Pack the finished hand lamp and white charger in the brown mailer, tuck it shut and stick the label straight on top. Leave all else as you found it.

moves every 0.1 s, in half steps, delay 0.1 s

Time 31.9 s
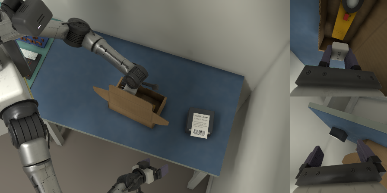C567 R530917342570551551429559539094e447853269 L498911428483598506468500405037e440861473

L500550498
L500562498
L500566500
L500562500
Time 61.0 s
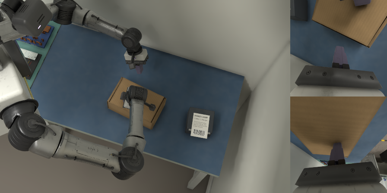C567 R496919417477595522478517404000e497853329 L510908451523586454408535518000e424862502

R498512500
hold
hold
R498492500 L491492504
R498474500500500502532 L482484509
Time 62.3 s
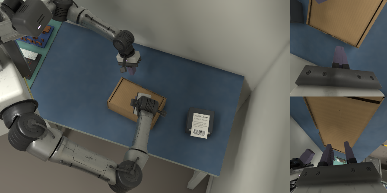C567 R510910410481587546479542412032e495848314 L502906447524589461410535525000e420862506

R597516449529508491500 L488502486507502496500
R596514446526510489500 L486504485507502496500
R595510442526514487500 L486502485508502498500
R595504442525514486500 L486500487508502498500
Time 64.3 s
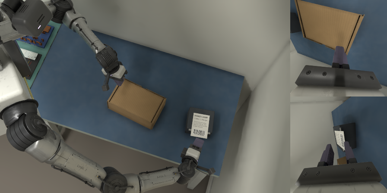C567 R576916367545537582494592462032e482867314 L488906435532593480417537541000e419864505

R501480506
R503480522
R505486538500502502500 L500498502500502498500
R506500542
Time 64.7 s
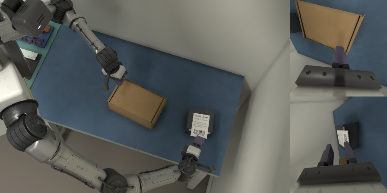C567 R577913370545537581494592462032e482866313 L488906435532593480417537541000e419864505

R504512534
R502520518
R499518504
R500510500
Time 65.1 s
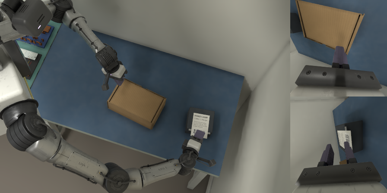C567 R578915376545537581493592462032e484867318 L488906435532592480417538541000e419864505

R500504500
hold
hold
R501512506
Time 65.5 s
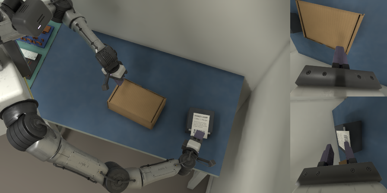C567 R578916376545537581493592462032e484868319 L488906435532592480417538541000e419864505

R503524514500502500500
R505528528500504498500
R507528535500504498500
R506522548
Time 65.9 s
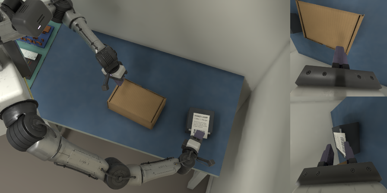C567 R578920377547537580492592461032e484869324 L488906435532592480417538541000e419864505

R508520560
R508516566
R508514568501502496470
R502500518502500500500 B500500500
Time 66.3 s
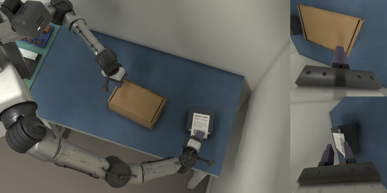C567 R579921377546539580491591461030e486868327 L488906432532592479417538541000e419864505

hold
hold
R502498518503502495508
R502498501501502498500
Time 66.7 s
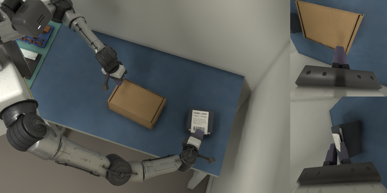C567 R579921381545539580490592461008e486868327 L488906435532592480417538541000e419864506

hold
hold
R500502498
hold
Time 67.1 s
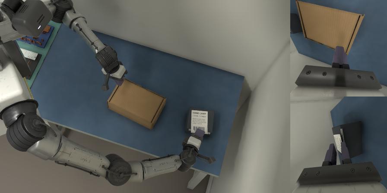C567 R579920380546538580491592462021e486868327 L488906435532592480417538542000e419864505

hold
R497508488493496498500
R496512484487492497500
R496514483484492496503
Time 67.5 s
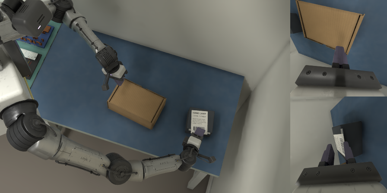C567 R579920381545538581493592461029e486868328 L488906435532592480417538542000e419864505

R495518479487492497500
R495518479489494499500
hold
hold
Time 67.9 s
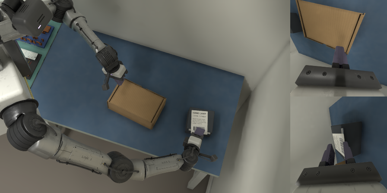C567 R579920381541540582496590457029e487867328 L489906435532592480417538542000e419864505

hold
hold
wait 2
R498506482496502499500
R501494485500502498500
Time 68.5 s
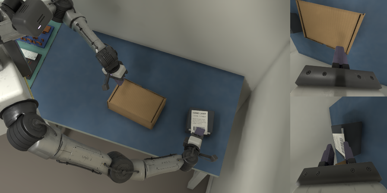C567 R579920381541540582496590457029e487867328 L489906435532592480417538542000e419864505

R500494475
R499498463494500499500
R496512460490500500500
R493520465488500501500
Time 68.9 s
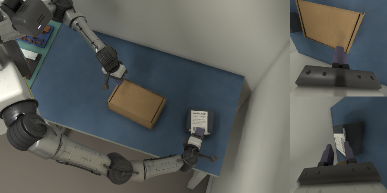C567 R579920379542540581497590458032e487867327 L489905436532592480417538542000e419864505

R494516493
R500510510
R502504508
hold
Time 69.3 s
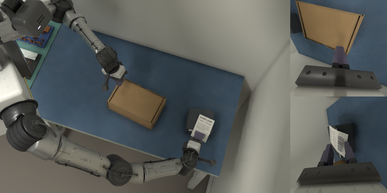C567 R578923376542543580496589454032e487867326 L488906435532592480417538542000e419864505

hold
hold
hold
hold
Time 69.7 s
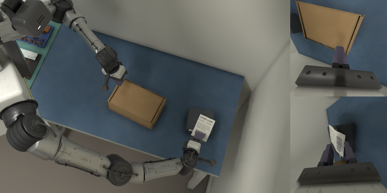C567 R578923376542543580496589454032e487867326 L488906435532592480417538542000e419864505

hold
hold
hold
R498502499503510505500
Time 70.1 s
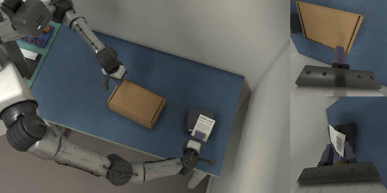C567 R578923376542543580496589454032e487867326 L488906435532592480417538542000e419864505

R497506497507520511500
R496508493507522513500
R497506495507520513500
R499502496504514507500
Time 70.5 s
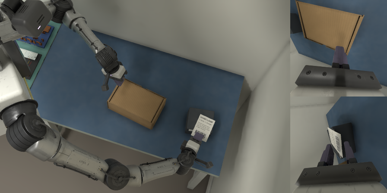C567 R578924375549543576484590459032e484869323 L488906435532592480417538542000e419864505

hold
R500500500
hold
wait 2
R503498505
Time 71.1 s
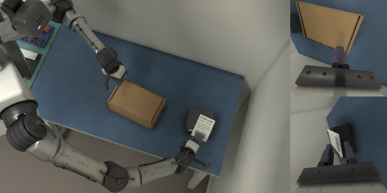C567 R578924375551544574480590461032e483869320 L488906435532592480417538542000e419864505

R506494509
R507492511
R504492509
hold
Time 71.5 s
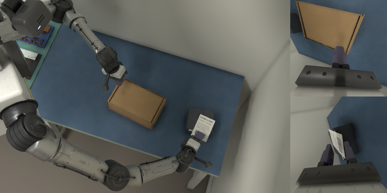C567 R579923377551543574480590461032e484869322 L488906435532592480417538542000e419864505

hold
hold
R500500500500500502468
hold
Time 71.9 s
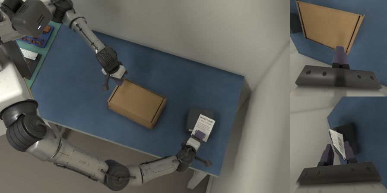C567 R579922377551544574480590461032e484868322 L488906435532592480417538542000e419864505

hold
hold
hold
hold
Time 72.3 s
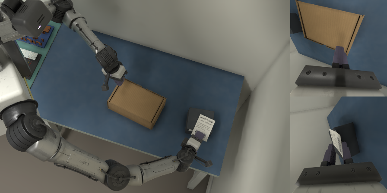C567 R579922377551544574480590461017e484868322 L488906435532592480417538542000e419864505

hold
hold
hold
hold
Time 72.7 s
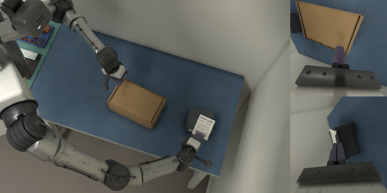C567 R579922377551544574480590461000e484868322 L488906435532592480417538542000e419864505

hold
R500486498
R497470495
R496456491
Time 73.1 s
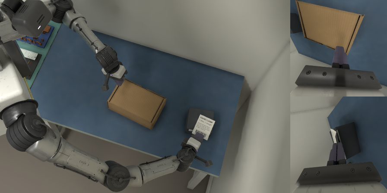C567 R579920377551544574480590461000e484868321 L488906435532592480417538542000e419864505

R495448489
R496442491
R494442493500496500500
R490448500500486498500 L498502499
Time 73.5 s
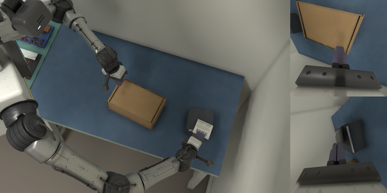C567 R578909375551544574480590461000e484862310 L488906435532592480417538542000e419864505

R482454511500476498500 L495504495
R465462525500462498500 L493504496
R447468538498452499500 L493504496
R435476545498450499500 L493504496
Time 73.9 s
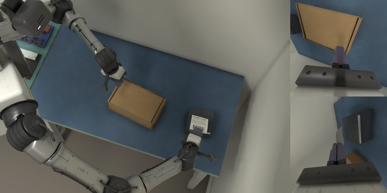C567 R572900378534544583490590457000e485857306 L487906434532592480417538542000e419865505

R428482549497450497500 L495504495
R418490553495448497500 L495502497
R415496556495448497500 L495502497
R415500558495448497500 L498502499
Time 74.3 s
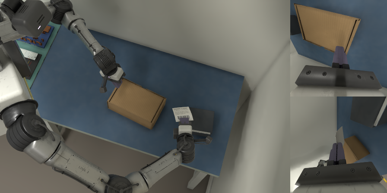C567 R556896389502547588509588453000e487855306 L486907433532592480417538542000e418865505

R415500556493448498500 L497502497
R416500553493448498500 L497502497
R421500548493448498500 L495502497
R423500548493448498500 L496502499
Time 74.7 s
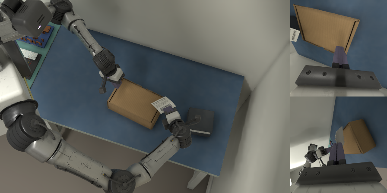C567 R537896401470551581529586457000e489856312 L485908432532592480417538542000e418866504

R425498547493448498500 L498502499
R429498544491452498500 L497502497500498500500
R432496541491456498500 L497502497
R441496535493464498500 L497502497
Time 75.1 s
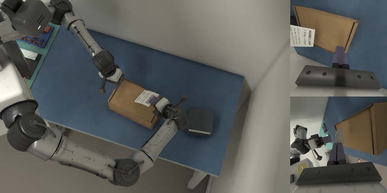C567 R522896411444556561545583466000e493855321 L485908432532592480417538541000e418866504

R454496530496472499500 L498502499
R468498520498480500500
R481498513500488500500
R491498506
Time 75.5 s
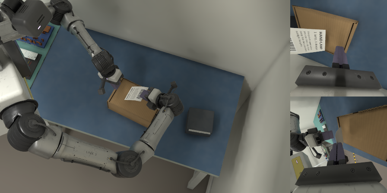C567 R512895417434558548551581473000e495855329 L484908432532592480417538541000e418867504

hold
hold
R500514500 L503502497
R499528502 L509504496
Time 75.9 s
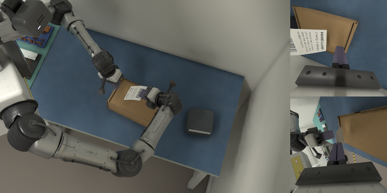C567 R512895417434558548552581474000e495855330 L484908431532592480417538541000e418867504

R500542502 L513506493
R504548499 L515506492500500502500
R509548496 L518508491
R513548495 L520508491
